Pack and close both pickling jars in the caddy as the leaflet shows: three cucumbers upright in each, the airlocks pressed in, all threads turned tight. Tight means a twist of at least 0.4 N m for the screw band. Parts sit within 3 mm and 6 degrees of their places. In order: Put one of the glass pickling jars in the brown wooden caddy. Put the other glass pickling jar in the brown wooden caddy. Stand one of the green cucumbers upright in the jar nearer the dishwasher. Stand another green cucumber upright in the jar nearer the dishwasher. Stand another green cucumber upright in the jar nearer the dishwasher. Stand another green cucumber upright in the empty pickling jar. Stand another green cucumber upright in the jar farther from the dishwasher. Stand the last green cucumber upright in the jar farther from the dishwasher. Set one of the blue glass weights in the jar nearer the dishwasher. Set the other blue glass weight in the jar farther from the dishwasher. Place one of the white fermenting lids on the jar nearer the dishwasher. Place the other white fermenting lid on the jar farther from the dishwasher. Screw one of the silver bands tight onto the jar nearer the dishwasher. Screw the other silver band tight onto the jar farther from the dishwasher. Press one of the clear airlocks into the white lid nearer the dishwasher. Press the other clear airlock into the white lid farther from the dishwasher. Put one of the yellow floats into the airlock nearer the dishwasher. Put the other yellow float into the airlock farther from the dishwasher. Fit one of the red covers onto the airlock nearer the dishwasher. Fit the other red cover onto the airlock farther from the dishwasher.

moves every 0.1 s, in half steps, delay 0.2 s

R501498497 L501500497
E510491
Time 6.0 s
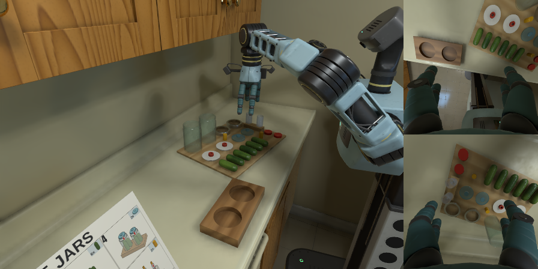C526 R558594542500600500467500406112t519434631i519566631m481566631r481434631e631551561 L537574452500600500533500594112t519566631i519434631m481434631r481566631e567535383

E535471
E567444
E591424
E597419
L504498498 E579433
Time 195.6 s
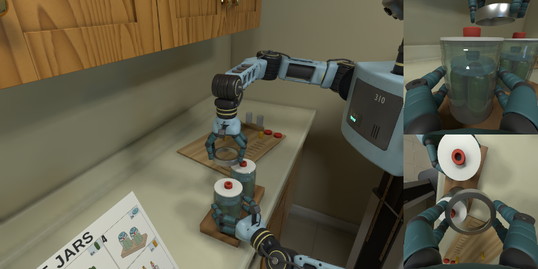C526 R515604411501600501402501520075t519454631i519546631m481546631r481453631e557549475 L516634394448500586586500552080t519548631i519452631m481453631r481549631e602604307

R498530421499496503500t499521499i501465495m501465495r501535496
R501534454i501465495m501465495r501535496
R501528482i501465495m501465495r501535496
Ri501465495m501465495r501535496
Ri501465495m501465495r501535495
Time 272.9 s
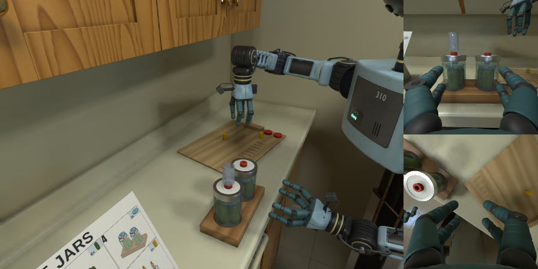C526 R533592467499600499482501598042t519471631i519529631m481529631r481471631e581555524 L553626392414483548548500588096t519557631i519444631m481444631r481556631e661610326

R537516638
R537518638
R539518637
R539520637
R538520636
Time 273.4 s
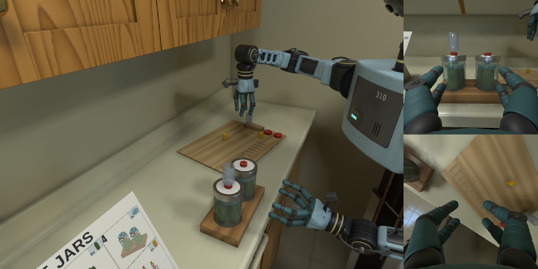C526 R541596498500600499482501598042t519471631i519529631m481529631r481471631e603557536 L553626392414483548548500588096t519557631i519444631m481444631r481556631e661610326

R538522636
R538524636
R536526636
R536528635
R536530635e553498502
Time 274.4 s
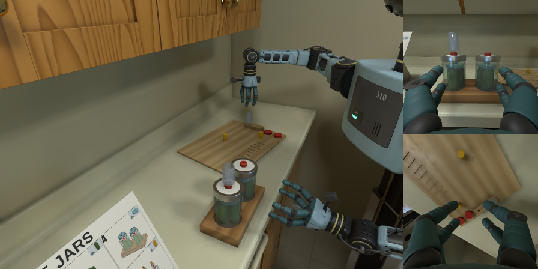C526 R555609552500600499482501598042t519471631i519529631m481529631r481471631e630556540 L553626392414483547548500588096t519557631i519444631m481444631r481556631e661610326

R526568595
R519568563
R510562535
R505542511
hold
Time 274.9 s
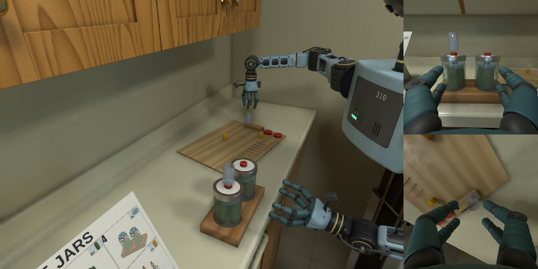C526 R559622568500600499482501598042t519471631i519529631m481529631r481471631e629556540 L553626392414483547548500588096t519557631i519444631m481444631r481556631e661610326

hold
hold
R501500497
hold
hold
hold
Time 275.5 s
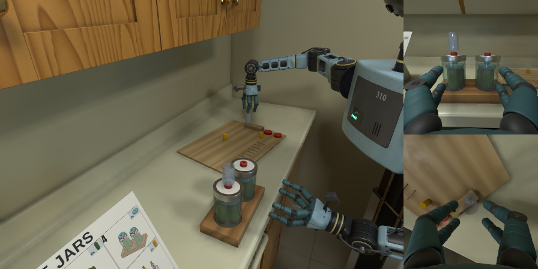C526 R559624568500600500482500598042t519471631i519529631m481529631r481471631e629556540 L553626392414483547548500588096t519557631i519444631m481444631r481556631e661610326

hold
hold
R500498496
R500498494
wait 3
R501512497
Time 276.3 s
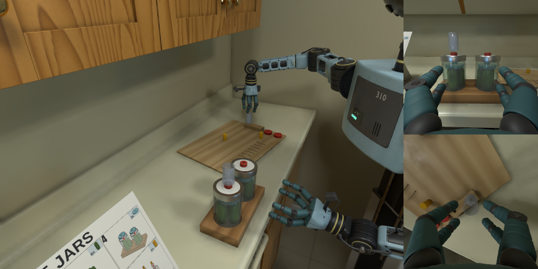C526 R559624568500600500482500598042t519471631i519529631m481529631r481471631e629556540 L553626392414483547548500588096t519557631i519444631m481444631r481556631e661610326

R503528497
R503542497
R503548497
R501546497
R501540497502500499500
R501530497
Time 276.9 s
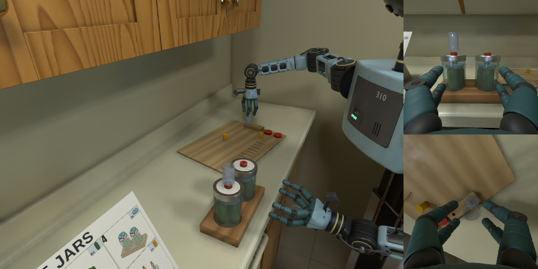C526 R559630567500600499482501598042t519471631i519529631m481529631r481471631e627557540 L553626392414483547548500588096t519557631i519444631m481444631r481556631e661610326

R502520499
hold
hold
R501500497
Rt500506500i500494500m500494500r500506500
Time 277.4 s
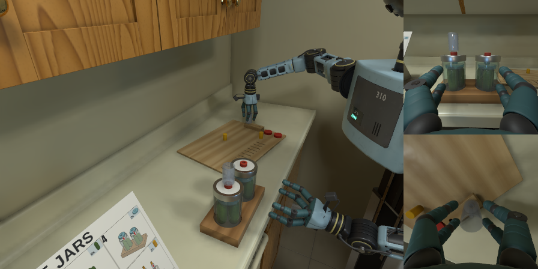C526 R559636568501600500482500598042t519471631i519529631m481529631r481471631e626557540 L553626392414483547548500588096t519557631i519444631m481444631r481556631e661610326

Rt500512500i500488500m500488500r500512500
Rt500512500i500488500m500488500r500512500
Rt500511500i500488500m500488500r500511500
Rt500505498i500491497m500491497r500509497
Rt500501500i500496500m500499500r500501500
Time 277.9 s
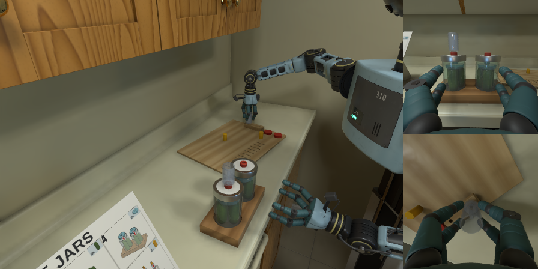C526 R559636567501600500482500598015t519485631i519516631m481517632r481484631e626557540 L553626392414483547548500588096t519557631i519444631m481444631r481556631e661610326

Rt500507498i500490496m500489496r500511496
Rt500515494i500480491m500478490r500522490
Rt500521490i500470484m500469483r500531483
Rt499518491i500473485m500472484r500528484
Rt499514493i500475487m500474486r500526486
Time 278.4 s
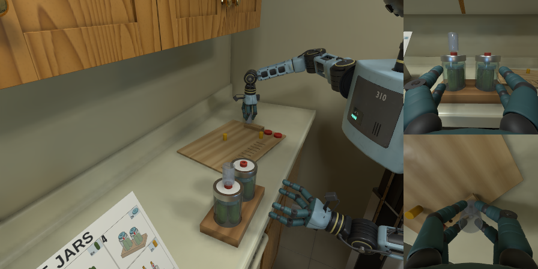C526 R559636568501600500482500598008t520489629i519513630m481514630r481486630e626557540 L553626392414483547548500588096t519557631i519444631m481444631r481556631e661610326

Rt499510495i500480490m500478489r500522489
Rt499506498i500486494m500484493r500516493
hold
Ri500486494m500485493
Ri500487494m500485494r500516494
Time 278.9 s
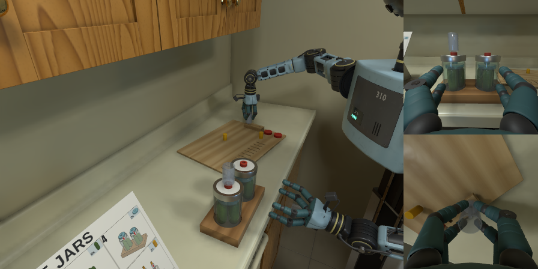C526 R559636568501600500482500598008t520489630i519513630m481514630r481485631e626557540 L553626392414483547548500588096t519557631i519444631m481444631r481556631e661610326

Rt498507497r500515494
R501486497t498506497i500488495m500486494
R501462497r500515494
R500442489
R498436475
R492438449t499510496i500484492m500482492r500519491
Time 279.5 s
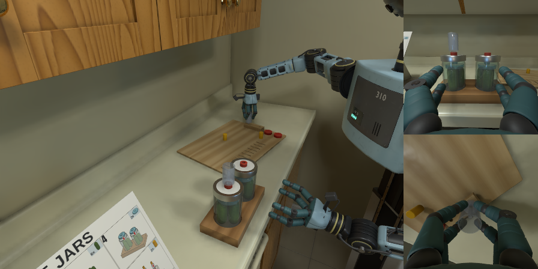C526 R559633567501600500482500598008t519488630i519513630m481514630r481485631e627557540 L553626392414483547548500588096t519557631i519444631m481444631r481556631e661610326

R486442417500498500500t499512495i500481491m500479490r500522490
R479446392500496500500t499513494i500478489m500476488r500524488e513500501
R477450375500492500500i500479489m500477488e504504500
R476452367497490499500m500478489
R474454364497490499500t499511495i500480490r500523489
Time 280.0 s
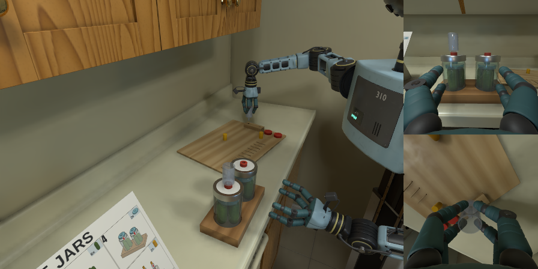C526 R556621554500600501481499598007t520489629i519512630m481513630r481485631e631556539 L553626392414483547548500588096t519557631i519444631m481444631r481556631e661610326

R476458361497490499500
R476460361497490499500
R476462361498488501500
R475462359498488501500
R475462359500488500500
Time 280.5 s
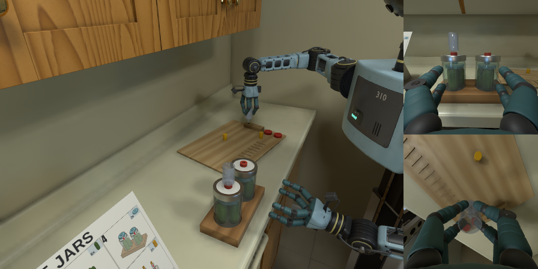C526 R551612527500600501474499597006t520489629i519512630m481513630r481485631e625556540 L553626392414483547548500588096t519557631i519444631m481444631r481556631e661610326

R475464359499488498500
R475464359497490499500
R475466359497490499500
R476466361498490501500e395498470 Le500500500
R476468361498488501500e391494460
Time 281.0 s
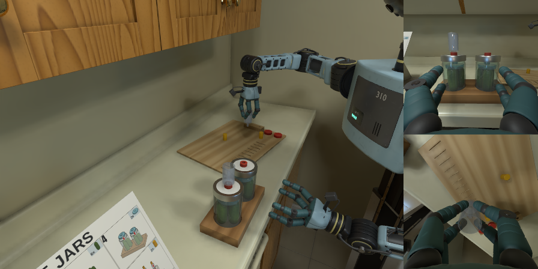C526 R546605500500600501467499594006t520489629i519512630m481513630r481485631e609558538 L553626392414483547548500588096t519557631i519444631m481444631r481556631e661610326

R476468361500488500500e389492450
R476468361500488500500e390490441
R476470361498488501500
R476470361498490501500
R477472360498490501500
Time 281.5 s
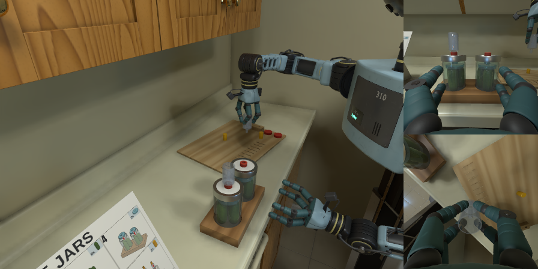C526 R539598469501600501458499591006t520489629i519512630m481513630r481485631e586556528 L553626392414483547548500588096t519557631i519444631m481444631r481556631e661610326

R477474358498490501500
R477476358498490501500
R475478359498490501500
R477484365499492503500
R480492376499494503500
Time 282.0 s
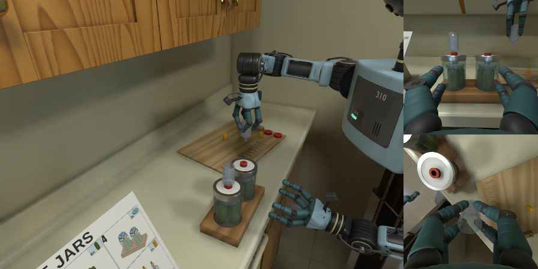C526 R534593441501600501452500588006t520489629i519512630m481513630r481485631e567554507 L553626392414483547548500588096t519557631i519444631m481444631r481556631e661610326

R484504403
R489520437
R495526467
hold
Rt499509496i500484492m500482491r500520491
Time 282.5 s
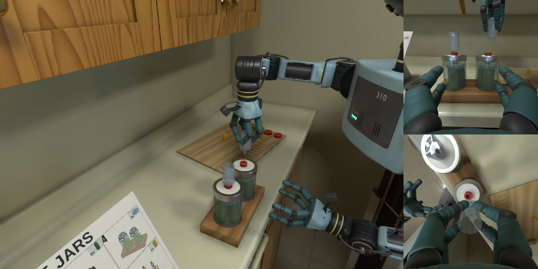C526 R531594423501600501450499587006t520489629i519512630m481513630r481485631e559553491 L553626392414483547548500588096t519557631i519444631m481444631r481556631e661610326

Rt499506497i500487494m500485493r500516493
hold
Rt499507497r500517493
Rt499509497i500485493m500483492r500518492
R501500502i500484493m500482492r500520492
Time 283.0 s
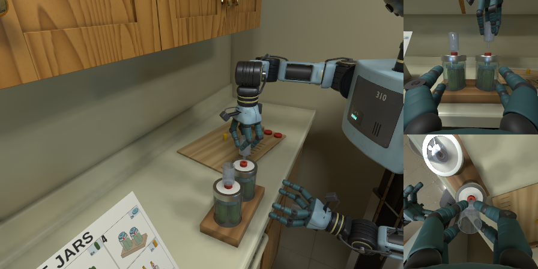C526 R530596422500600500450500587008t520489629i519512630m481514630r481485631e559554491 L553626392414483547548500588096t519557631i519444631m481444631r481556631e661610326

Rt499509496r500520491
Rr500519492
hold
Rt499508497i500486494m500484493r500518492
hold
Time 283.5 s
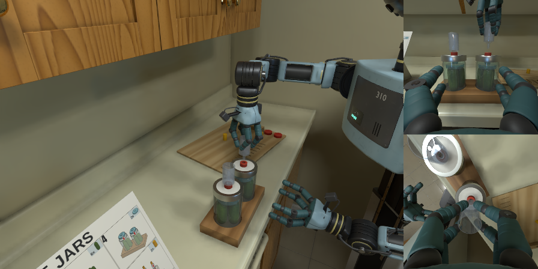C526 R530596422500600500450500587007t520489629i519512630m481514630r481485631e559554491 L553626392414483547548500588096t519557631i519444631m481444631r481556631e661610326

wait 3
R503500503
hold
hold
Rt499507497r500517493
hold
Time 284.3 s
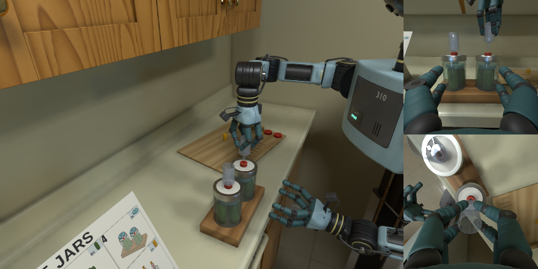C526 R530596422500600500450500587007t520489629i519512630m481514630r481485631e559554492 L553626392414483547548500588096t519557631i519444631m481444631r481556631e661610326

hold
R503500501
R502506499
R500510500499500498500
R500512500
R500512500
R502514499
R503514501
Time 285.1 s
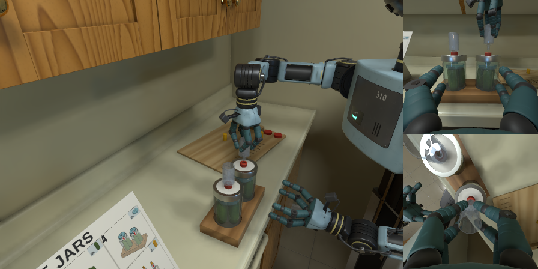C526 R530598422501600500450500587007t520489629i519512630m481514630r481485631e559555492 L553626392414483547548500588096t519557631i519444631m481444631r481556631e661610326

R504514500
R503514501
R503514501
R503514501
R503514501
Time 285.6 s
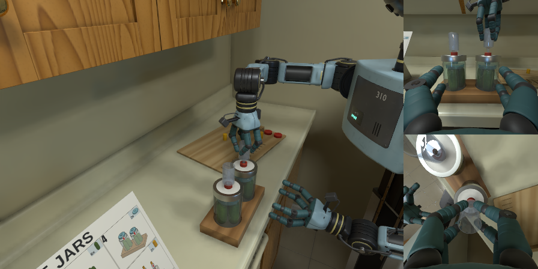C526 R530601422501600500450500587007t520489629i519512630m481514630r481485631e559556492 L553626392414483547548500588096t519557631i519444631m481444631r481556631e661610326

R503514501
R503514501
R503514501
R502514499
R502516499t499509496i500484492m500482491r500520491
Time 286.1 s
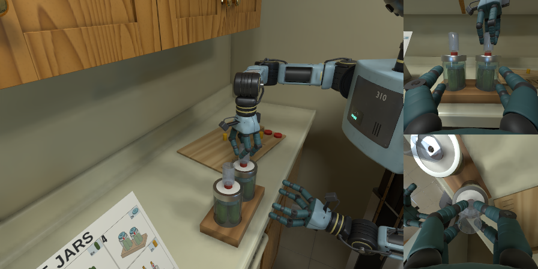C526 R530604422501600500450500587007t520489629i519512630m481514630r481485631e559558492 L553626392414483547548500588096t519557631i519444631m481444631r481556631e661610326

R502520499t499511496i500481491m500479490r500522490
Rt499513494i500478489m500476488r500525487
Ri500478489m500476488r500526487
R502518499
hold
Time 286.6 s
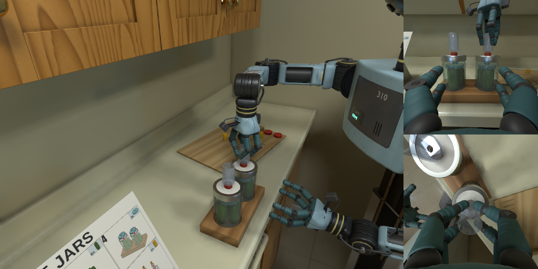C526 R530604422500600500450500587005t520491628i519512629m481513630r481486630e559558492 L554626392414482547548500588096t519557631i519444631m481444631r481556631e661610326

Ri500478488m500475487
R500500500500500500500
hold
hold
R502502499
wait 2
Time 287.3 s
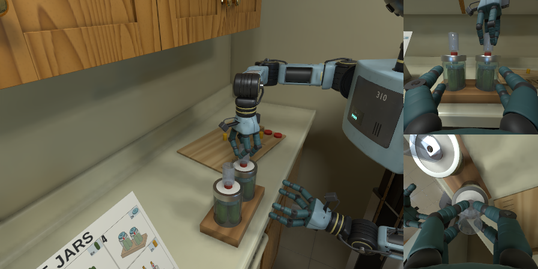C526 R530604422501600500450500586005t520491628i519511629m481513630r481486630e559558492 L553626392414483547548500588096t519557631i519444631m481444631r481556631e661610326

hold
R502500499
R504498498
hold
R502498499
R502496499
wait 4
R503494501
hold
hold
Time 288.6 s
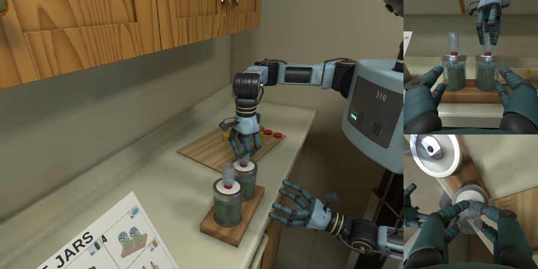C526 R530604422501600500450500586005t520490629i519511629m481513630r481485631e559558492 L553626392414483547548500588096t519557631i519444631m481444631r481556631e661610326

R504494498
R504492498
hold
R503498501
hold
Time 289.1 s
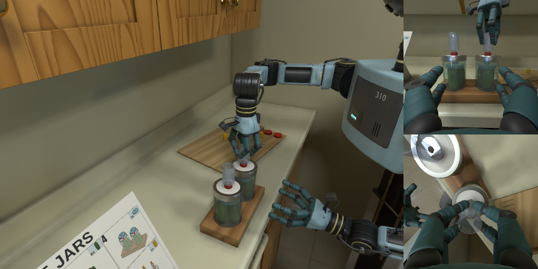C526 R530604422501600500450500586005t520490629i519511629m481513630r481485631e559558492 L553626392414483547548500588096t519557631i519444631m481444631r481556631e661610326

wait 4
Ri500479489m500476488
Rt499508496i500482491m500480490r500522489
Rt499498500i500496498m500494497r500508496
Rt499486502i500511501m500509500r500492500
Rt499484502i500515502m500514501r500488500
Rt499484502i500516502m500515501r500487501
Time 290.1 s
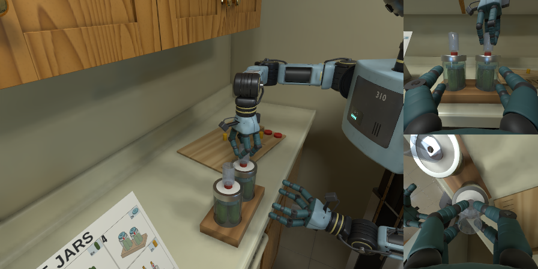C526 R530604422501600500450500587012t520486629i519514630m481515630r481483630e559558492 L553626392414483547548500588096t519557631i519444631m481444631r481556631e661610326

R503500501502500499500t499493501r500492501
R503500501t499498500i500504500m500503500r500497500
Ri500500499
Rt500501500i500499500
Ri500499500m500499500
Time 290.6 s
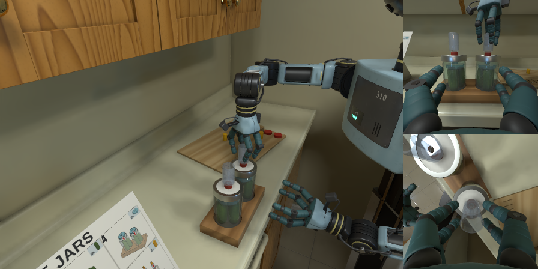C526 R530604422501600501450500587040t518472631i519529631m481528631r481472631e559558492 L553626392414483547548500588096t519557631i519444631m481444631r481556631e661610326

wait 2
R503474501
R503448501
R502428506t500505499i500492499m500492499r500507499
R503426518t500503500i500497500m500497500r500503500
R502442547t500507499i500490498m500490498r500510498e514464533
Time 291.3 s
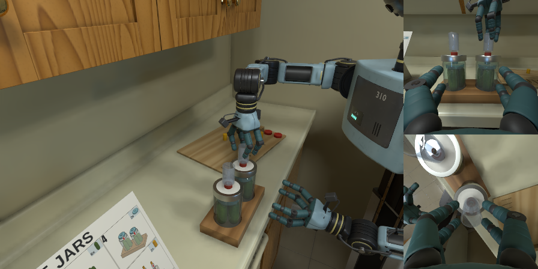C526 R530598422501600501450500587036t519474631i519526631m481526631r481474631e559555492 L553626392414483547548500588096t519557631i519444631m481444631r481556631e661610326

R500462580t500499500i500501500m500501500r500499500e528466564
R499484608r500498501
R498502628500500500500i500504501m500504501
R500514636
R500524636
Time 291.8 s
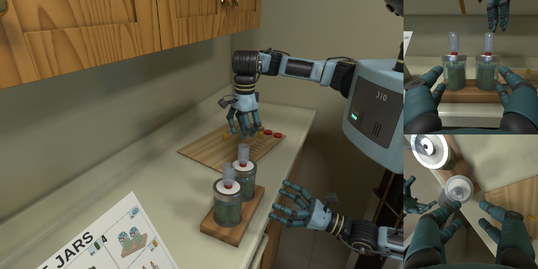C526 R530590438500600500450500587032t519476631i519523631m481523631r481476631e565550504 L553626392414483547548500588096t519557631i519444631m481444631r481556631e661610326

R500530636
R499534634
R499536634
R500540632
R498542633
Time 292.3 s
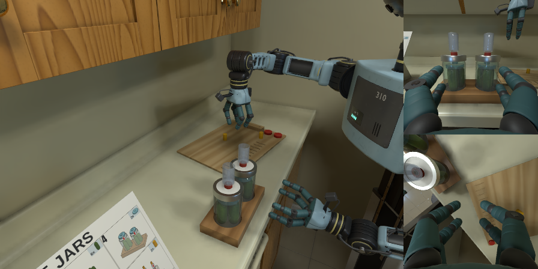C526 R529596465500600500450500586033t519475631i519524631m481524631r481475631e578554522 L553626392414483548548500588096t519557631i519444631m481444631r481556631e661610326

R499544630501500502500
R499546630
R498546628
R500550627
R498552626
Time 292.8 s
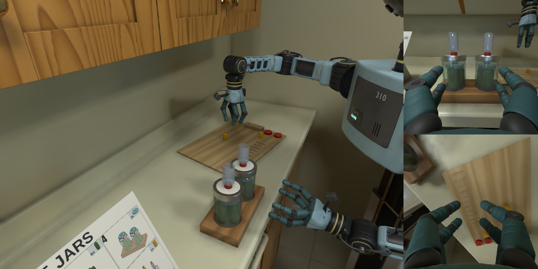C526 R528605492500600499450501586033t519475631i519524631m481524631r481475631e593558532 L553626392414483548548500588096t519557631i519444631m481444631r481556631e661610326

R499556626
R499558624
R500562621
R499566615
R501572603
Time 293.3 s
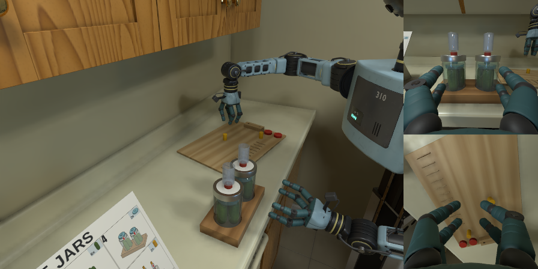C526 R527618520500600499450501586033t519475631i519524631m481524631r481475631e602560536 L553626392414483547548500588096t519557631i519444631m481444631r481556631e661610326

R501574586
R500570558
R499560530
R499538509501500502500
R502520499
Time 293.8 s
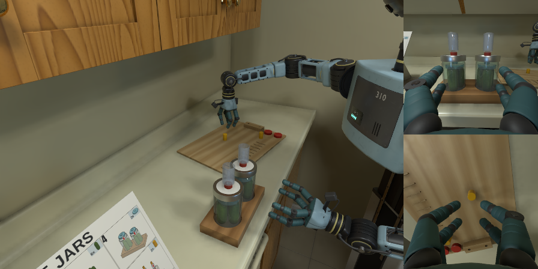C526 R527633534500600500450501586033t519475631i519524631m481524631r481475631e602563536 L553626392414483547548500588096t519557631i519444631m481444631r481556631e661610326

hold
hold
hold
hold
hold
hold
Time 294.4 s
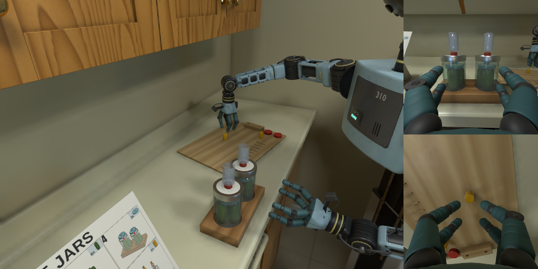C526 R527634534500600500450500587033t519475631i519524631m481524631r481475631e602563536 L553626392414483547548500588096t519557631i519444631m481444631r481556631e661610326

R501496497
R502496495
hold
R502496495
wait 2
R504512494
R508528493
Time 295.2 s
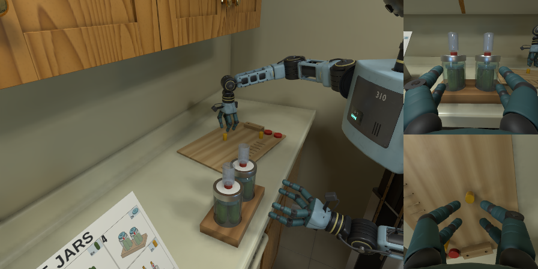C526 R527634534500600500450500587033t519475631i519524631m481524631r481475631e602563536 L553626392414483547548500588096t519557631i519444631m481444631r481556631e661610326

R508538493
R505538496
R504530498
R504522498
R503512497
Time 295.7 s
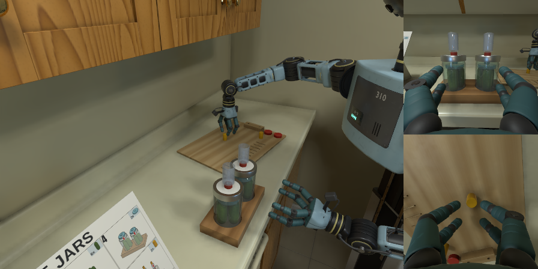C526 R528641533500600500450500587033t519475631i519524631m481524631r481475631e601565535 L553626392414483547548500588096t519557631i519444631m481444631r481556631e661610326

hold
hold
Rt500505501i500494500m500494500r500507500
Rt500511501i500488500m500488500r500512500
R502498499t500512500r500511500
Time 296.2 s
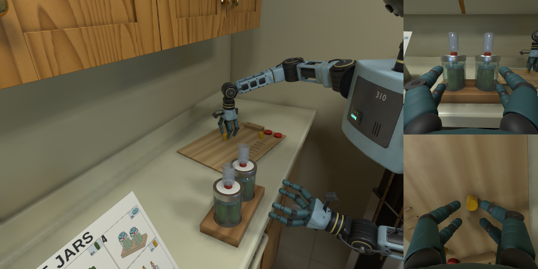C526 R528643533500600500450500587028t519478631i519522631m481522631r481478631e601565535 L553626392414483547548500588096t519557631i519444631m481444631r481556631e661610326

Rt500503499i500495499m500495499r500505499
Rt500504497i500491496m500493497r500508496
Rt500505497i500489495m500493497r500508496
Rt500507498m500493497r500508497
Ri500491497
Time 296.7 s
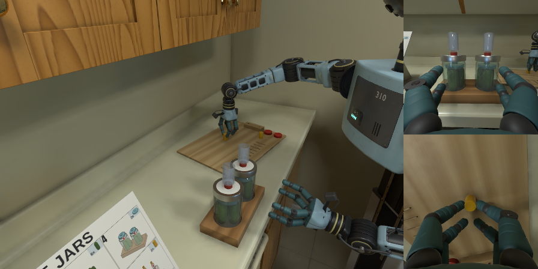C526 R528643533500600500450500587016t519483630i519515630m481509629r481492628e601565535 L553626392414483547548500588096t519557631i519444631m481444631r481556631e661610326

hold
Rm500499500r500501500
hold
hold
R502478495
R501456487
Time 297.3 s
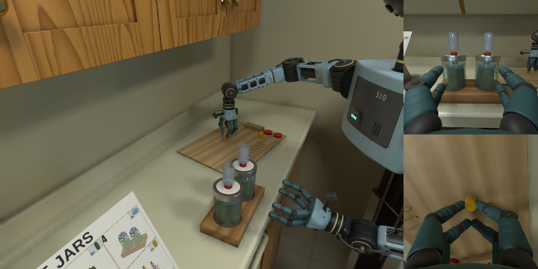C526 R528643533500600500450500587016t519484631i519516631m481508628r481493628e601565535 L553626392414483547548500588096t519557631i519444631m481444631r481556631e661610326

R499436461
R498428432e496480502
R496424405502498499500
R494424386502496499500
R493426377
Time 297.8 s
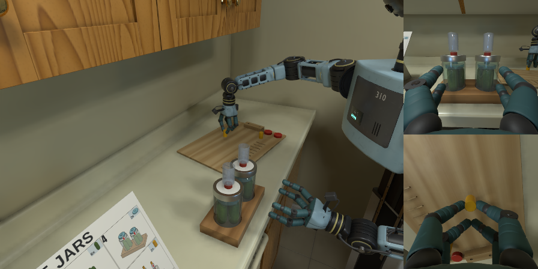C526 R527633527499600500450500586015t519484631i519516631m481508628r481493628e602562536 L553626392414483547548500588096t519557631i519444631m481444631r481556631e661610326

R493428371499494498500
R494430369
R496432368497494499500
R494432369498494501500
R496434368500494500500e435484464
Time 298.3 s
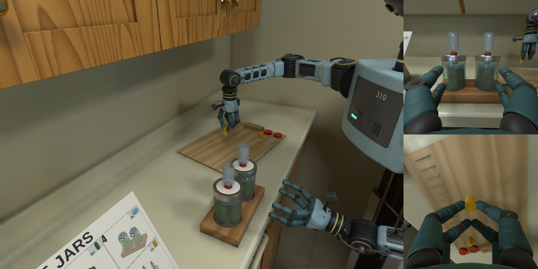C526 R525619502500600501447499585015t519484631i519516631m481508628r481493628e594561532 L553626392414483547548500588096t519557631i519444631m481444631r481556631e661610326

R493434367500494500500
R493436367499494498500
R493438367499494498500
R495440366498494501500
R495440366498494501500
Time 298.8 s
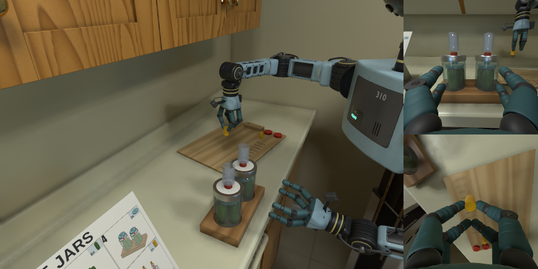C526 R524606476500600501444499583015t519484631i519516631m481508628r481493628e580558523 L553626392414483547548500588096t519557631i519444631m481444631r481556631e661610326

R495442366498494501500
R495444366500494500500
R494446364500494500500
R494448364
R493450362498494501500
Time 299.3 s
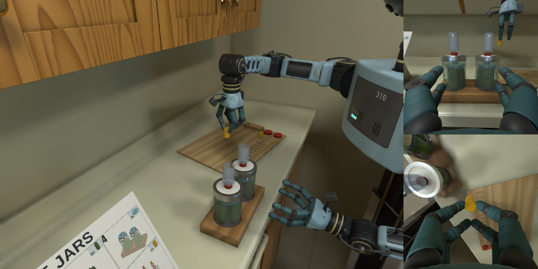C526 R522593446500600501440500580015t519484631i519516631m481508628r481493628e566553506 L553626392414483547548500588096t519557631i519444631m481444631r481556631e661610326

R495452362498494501500
R495454362498494501500
R495460362
R493470362499496503500
R495488372499496503500
